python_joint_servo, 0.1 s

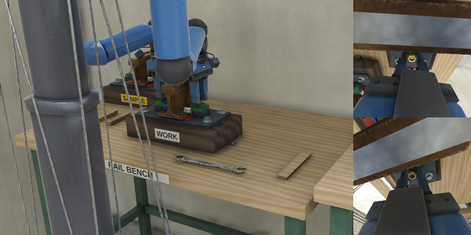R joints -11 -6 110 0 -103 -59, 388 -156 145, 0 0 -100, 94 -34 0, 28. L joints -34 8 93 0 -102 -75, 418 -11 147, 0 0 -100, -95 32 0, 28. Torso joints 812. Base. Camera -1060 -743 631, 86 40 -33, 40 -91 -8
right.servo_j([-0.193, -0.112, 1.917, -0.002, -1.805, -1.036])
right.gripper.move(0.028)
left.servo_j([-0.591, 0.147, 1.626, 0.000, -1.778, -1.302])
left.gripper.move(0.028)
torso.move(0.812)
base.move(0.000, 0.000, 0.000)

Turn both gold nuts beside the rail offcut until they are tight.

right.servo_j([-0.192, -0.113, 1.917, -0.002, -1.803, -1.556])
left.servo_j([-0.594, 0.150, 1.622, -0.006, -1.779, -0.785])
